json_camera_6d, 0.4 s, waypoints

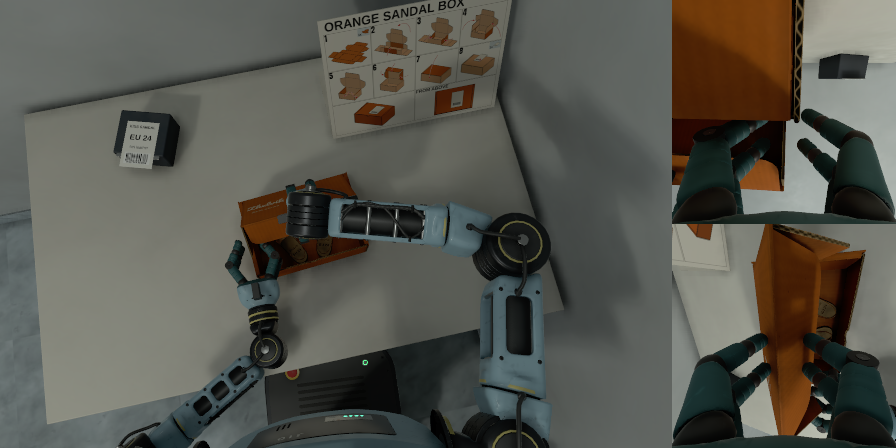R -58 -27 941, -8 -6 100, 25 97 8, 35, tips 18 -24 130, 19 27 130, -19 28 130, -19 -22 130. L -179 47 1002, -22 -92 33, -98 21 -6, 32, tips 19 25 130, 19 -23 129, -19 -23 131, -19 23 130. Base. Camera 1118, 0 -22 -98
{"right": {"position": [-0.058, -0.027, 0.941], "rotation": [0.965, -0.254, 0.058, 0.249, 0.965, 0.078], "gripper": 0.035, "thumb": [0.018, -0.024, 0.130], "index": [0.019, 0.027, 0.130], "middle": [-0.019, 0.028, 0.130], "ring": [-0.019, -0.022, 0.130]}, "left": {"position": [-0.179, 0.047, 1.002], "rotation": [0.018, 0.336, 0.942, -0.976, 0.211, -0.056], "gripper": 0.032, "thumb": [0.019, 0.025, 0.130], "index": [0.019, -0.023, 0.129], "middle": [-0.019, -0.023, 0.131], "ring": [-0.019, 0.023, 0.130]}, "base": [0.000, 0.000, 0.000]}

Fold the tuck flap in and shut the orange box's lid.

{"right": {"position": [-0.056, -0.017, 0.948], "rotation": [0.965, -0.255, 0.058, 0.241, 0.954, 0.177], "gripper": 0.034, "thumb": [0.018, -0.025, 0.130], "index": [0.019, 0.026, 0.130], "middle": [-0.019, 0.027, 0.130], "ring": [-0.019, -0.022, 0.129]}, "left": {"position": [-0.179, 0.110, 0.976], "rotation": [0.017, 0.335, 0.942, -0.976, 0.211, -0.057], "gripper": 0.045, "thumb": [0.019, 0.031, 0.131], "index": [0.019, -0.031, 0.131], "middle": [-0.019, -0.031, 0.131], "ring": [-0.019, 0.031, 0.131]}, "base": [0.000, 0.000, 0.000]}
